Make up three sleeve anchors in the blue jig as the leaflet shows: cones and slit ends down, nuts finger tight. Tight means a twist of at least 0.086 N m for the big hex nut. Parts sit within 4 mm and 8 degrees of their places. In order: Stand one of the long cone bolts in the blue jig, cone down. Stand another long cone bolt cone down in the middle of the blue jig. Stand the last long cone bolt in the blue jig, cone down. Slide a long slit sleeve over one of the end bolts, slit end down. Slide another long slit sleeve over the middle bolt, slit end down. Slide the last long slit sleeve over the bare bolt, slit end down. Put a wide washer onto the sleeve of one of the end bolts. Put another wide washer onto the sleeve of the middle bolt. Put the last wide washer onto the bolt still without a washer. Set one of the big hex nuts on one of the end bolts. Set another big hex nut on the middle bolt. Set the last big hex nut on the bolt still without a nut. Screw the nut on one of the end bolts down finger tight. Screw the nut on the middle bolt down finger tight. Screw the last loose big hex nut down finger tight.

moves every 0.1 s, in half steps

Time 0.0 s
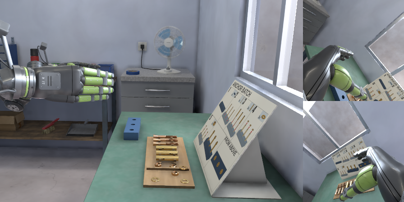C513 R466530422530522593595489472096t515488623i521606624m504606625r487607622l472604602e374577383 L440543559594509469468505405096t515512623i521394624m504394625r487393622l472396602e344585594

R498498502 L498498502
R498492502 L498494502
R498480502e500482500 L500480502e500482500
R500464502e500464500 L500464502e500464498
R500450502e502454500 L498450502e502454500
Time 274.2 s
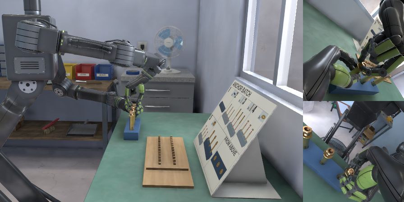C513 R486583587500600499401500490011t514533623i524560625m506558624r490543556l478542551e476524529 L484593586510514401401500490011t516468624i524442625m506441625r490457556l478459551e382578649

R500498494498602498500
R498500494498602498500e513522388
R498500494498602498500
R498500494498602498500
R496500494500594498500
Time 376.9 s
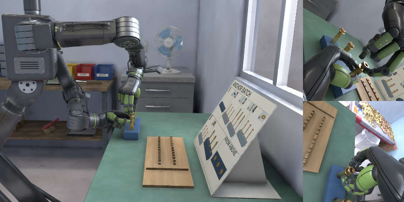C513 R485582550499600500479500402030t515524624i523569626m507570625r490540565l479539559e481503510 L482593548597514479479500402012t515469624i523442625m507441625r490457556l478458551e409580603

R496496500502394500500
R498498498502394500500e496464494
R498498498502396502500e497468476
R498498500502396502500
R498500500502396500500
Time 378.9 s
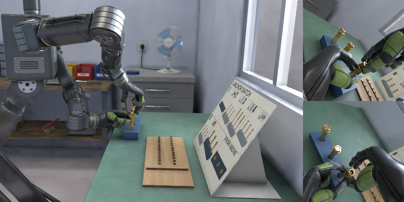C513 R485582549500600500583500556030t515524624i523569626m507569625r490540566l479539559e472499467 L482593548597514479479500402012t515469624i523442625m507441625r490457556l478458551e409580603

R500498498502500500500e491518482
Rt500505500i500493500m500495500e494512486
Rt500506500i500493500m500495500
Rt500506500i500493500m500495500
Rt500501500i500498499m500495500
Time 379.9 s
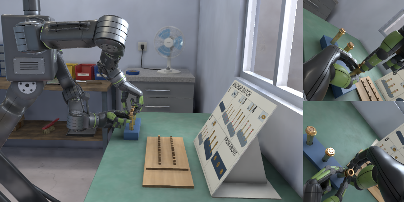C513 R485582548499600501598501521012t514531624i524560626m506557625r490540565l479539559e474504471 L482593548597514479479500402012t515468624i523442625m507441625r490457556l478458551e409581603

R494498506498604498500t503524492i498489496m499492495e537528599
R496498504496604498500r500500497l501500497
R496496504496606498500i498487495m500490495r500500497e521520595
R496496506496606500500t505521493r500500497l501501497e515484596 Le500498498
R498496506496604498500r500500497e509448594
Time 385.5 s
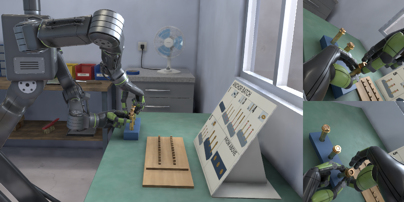C513 R485582549500600500583500555029t516524625i523569625m506569625r490540566l479539560e471501466 L482593548597514479479500402011t515468624i523441625m507441625r490457556l478458551e409580603

Rt499504500i500497500m501497500
Rt499505500i500496500m501496500
R500500502t500505500i500496500m500496500
Rt500505500i500496500m500495500
Rt500505500i500496500m500495500
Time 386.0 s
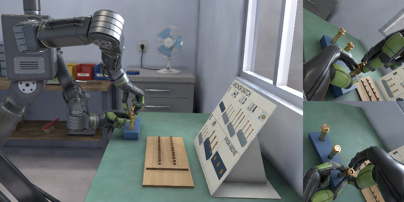C513 R485582549499600500584500555018t515530625i523563625m506563625r490540566l479539560e471501466 L482593548597514479479500402011t515468624i523441625m507441625r490457556l478458551e409580603

Rt500500499i500496500m500495500
R498496502500500498500i500495500m500495500
Rt500499500i500501500m500495500
R498498502500502500500i500501500m500495500
R498500502498534500500t501504499i500497499m500499499
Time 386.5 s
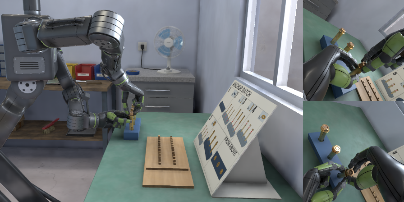C513 R485582548500600500585500552015t515529625i524562626m507557626r490540566l479539560e471502466 L482593548597514479479500402011t515468624i523441625m507441625r490457556l478458551e409580603

R496500502498576500500t501510497i499493498m500498498r500500498l500500498
R494500504498600498500t502514496i499492498m499496497r500500497l501500497
R496498506498604498500t503516495i499492498m499494497
R496498506498604498500t504517495i499491497m499493497r500500497l501501497
R496498506496604498500t504518494i498490497m500493497r500500497e523514595
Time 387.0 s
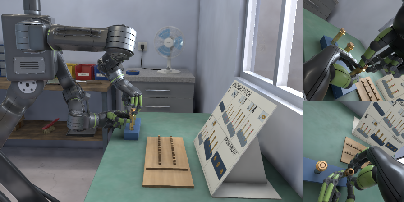C513 R485583549500600501593501464010t513532624i524559625m506556624r490540562l479540556e479510486 L482593548597514479479500402011t516468624i523441626m507441625r490457556l478458551e409580603

R496496506496606498500t504519494i498489496m500493497l500500498e517476602 Le502504500
R496496506496606498500r500500497l500500498e509452596
R498496506498604500500t505519494l500500498e500454582
R500496504498604500500e500478552
R498496504498606500500i497489496r499501497l500501498e497490538 Le498500500
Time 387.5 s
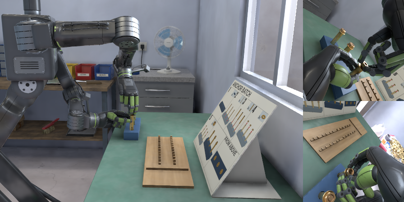C513 R485582549500600500523501403010t514533624i525560625m506556625r491540559l479540553e481503507 L482592548597514479479500402011t516467624i523440626m507441625r490457556l478458551e409580603

R500496504498606498500 Lt499484495
R500496504498606498500
R500496502498606500500e502520486
R502496500498604500500i498487495r500502499l500501499
R500496500498604500500
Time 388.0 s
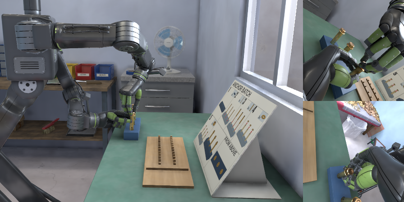C513 R486583549500600500432500427010t514533624i524560626m506556625r490542556l478542551e482507507 L483593548597514479479500402012t516467624i523441626m507441625r490457556l478458551e409580603

R500496498500606498500
R500496498500606498500
R500496498498606500500
R500496498498604500500
R498498498498604500500
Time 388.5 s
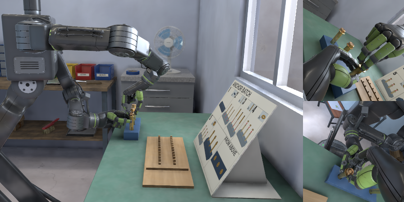C513 R486583549500600500401500515010t514533624i525560625m506556624r490543556l478542551e480510490 L482593548597514479479500402012t515468624i523441626m507441625r490457556l478458551e409580603

R496498500498602500500
R496496500500572500500
R498496500500530500500
Rt504516494m500495497
Rt504512496i497490496m500497499
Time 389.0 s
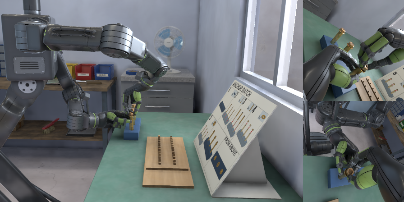C513 R486583549500600500416500554010t515533624i525560625m506556624r490543556l478542551e477510477 L482593548597514479479500402012t515468624i523442625m507441625r490457556l478458551e409580603

hold
hold
R496496500
R496494500
R496494502
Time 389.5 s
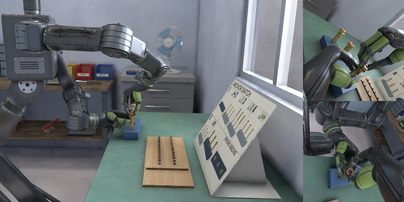C513 R486583548500600500415500553011t515532624i524560625m506556625r490543556l478542551e477510477 L482593547597514479479500402012t515468624i523442625m507441625r490457556l478458551e409580603

hold
hold
hold
hold
Rt501508498i499493498m500499499
R498492500t500501500i500499500m500499500
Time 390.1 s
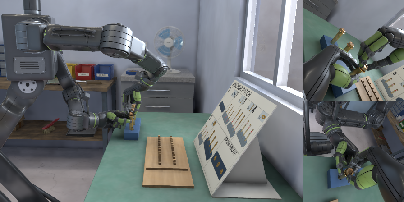C513 R485583549500600500415500553011t516532624i524560625m506556625r490543556l478542551e477510477 L482593548597514479479500402012t515468624i523442625m507441625r490457556l478458551e409580603

Rt500498500i500502500m500502500
R498496502500494500500t500497500i500504500m500504500
R498498502502458500500t500493500i500508500m500512500r500499501l500499501
R498498502502418500500t500493500m500512500r500499502
R498498504502398500500t500497500r500498506l501498505
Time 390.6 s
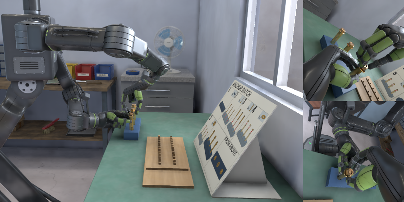C513 R485582549500600501403500525028t515525624i524568626m506567625r490542557l478541551e479510484 L482593547597514479479500402012t515468624i523442625m507441625r490457556l478458551e409580603

R498500506502394500500r500499504l501499504
R498498504502394500500l501499506
R498498502502394500500r500500502
R498498500500394498500l500499503e504484562
R496498502500394498500r500500502
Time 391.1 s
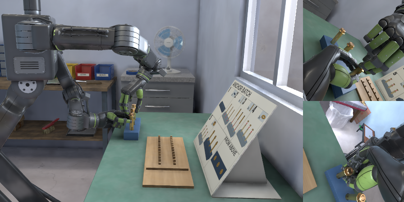C513 R486582549500600501426501433030t515525624i524570626m506570625r490541563l479539559e482509503 L482593548597514479479500402012t515468624i523442625m507441625r490457556l478458551e409580603

R496498502500394500500r500500502l500500501
R496498502502394500500r500500502
R496498502502396500500r500500502e498472514
R498498500500396500500
R498498500500396500500
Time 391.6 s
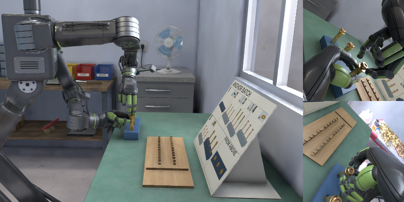C513 R485582550500600500516500401030t515525624i524570626m506570625r490541565l479539560e481502509 L482593548597514479479500402012t515468624i523442625m507441625r490457556l478458551e409580603

R496500500502396500500
R498498498502396500500e495464472
R498498498502396500500
R498498498502396500500
R498498498502396500500e490482422
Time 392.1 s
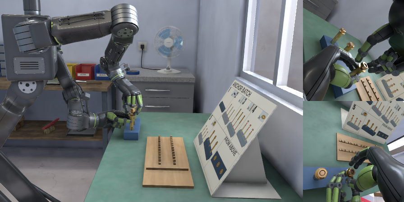C513 R485582549500600500591500459030t515525624i524570626m506570625r490541566l479539560e480494499 L482593548597514479479500402012t515468624i523442625m507441625r490457556l478458551e409580603

R498498498502396502500e485508390
R498500498502396502500e474542363
R502500498502396500500e462544361
R504500496502404500500
R502496500502438500500
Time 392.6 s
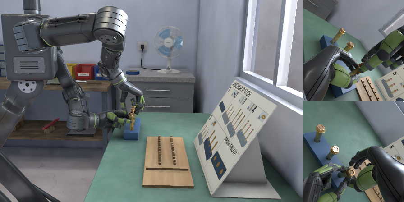C513 R484582548500600500586500552030t515525624i524570626m506570625r490541566l479539560e473498469 L482593547597514479479500402012t515468624i523442625m507441625r490457556l478458551e409580603

hold
R500498502502498500500
Lt501483494m499508497
hold
hold
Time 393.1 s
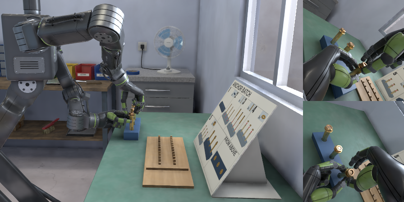C513 R484582549500600501580500560030t515525624i524570626m506570625r490541566l479539560e471498467 L482593548597514479479500402012t515468624i523441625m507441625r490457556l478458551e409580603

hold
R500500504
hold
R498500502
hold
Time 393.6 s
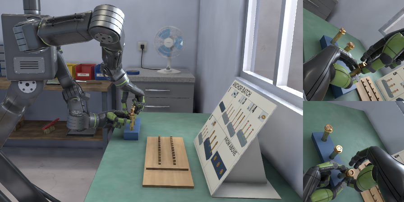C513 R485582549500600501580500560030t515525624i524570626m506570625r490541566l479539560e472498467 L482593548597514479479500402012t515468624i523441625m507441625r490457556l478458551e409580603

hold
Li499510497
Rt500504500i500493499m500496500
R498498500498500500500e498510494
Rt500504500i500494500m500496501e498510492
Rt500504500i500496500m500496500
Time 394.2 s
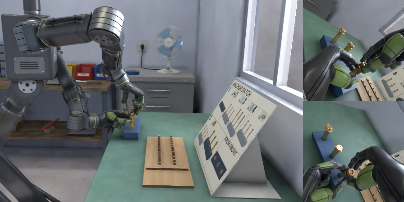C513 R485582549500600500580500560021t515528624i524563625m506566625r490541566l479539560e471499466 L482593548597514479479500402012t515468624i524441626m507441625r490457556l478458551e409580603

Ri500496500m500496500
Rt500504500i499495500m500495500
Rt500499500i499500500m500496500
Rm500495500
R496500502500522500500t500501500i500498500m500500499e506520508
